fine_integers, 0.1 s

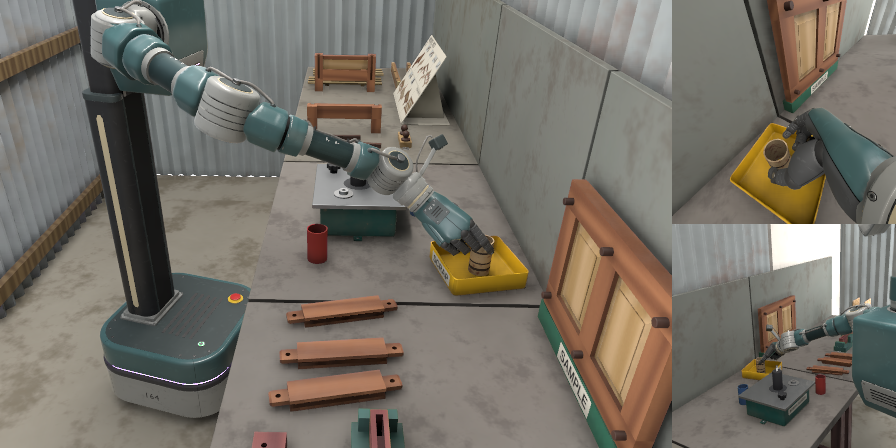R 829 -193 76, 56 44 -70, 61 -79 0, 34, tips 15 13 124, 14 80 125, 7 43 73, -10 41 63, -21 39 57. Base. Camera 826 -1180 634, -24 84 -48, 96 29 1
82865,-19253,7577,-25435,-8727,-10661,3402,1458,1281,12429,1443,8027,12518,653,4340,7332,-965,4080,6276,-2146,3903,5698,0,0,0

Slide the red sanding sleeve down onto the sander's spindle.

81303,-20090,10862,-25439,-8798,-10619,3395,1473,1233,12427,1449,8063,12519,654,4343,7360,-965,4084,6476,-2130,3920,5833,-3,1,-1
